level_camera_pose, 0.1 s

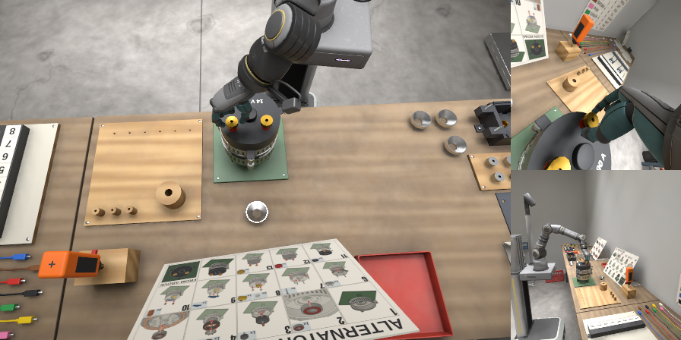R -42 480 283, 3 100 0, -99 3 -17, 17, tips 11 19 105, 13 60 106, 5 37 53. Base. Camera 674, 1 94 35, 100 -1 0
R490620321503600500401503483017t500500500i500500500m500500500 B500500500

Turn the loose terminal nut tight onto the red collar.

R490620321502600502425503434020t501498500i500502500m500500505
